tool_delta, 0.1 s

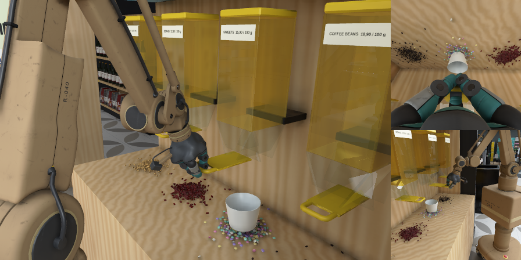R 9 369 795, 35 91 21, -14 -17 98, 2, tips 0 -7 118, 8 4 119, -16 9 123. Camera 1361, 0 30 95, 100 -1 0

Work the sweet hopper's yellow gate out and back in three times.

R504498497500500500511t500520481i473484464m533481465
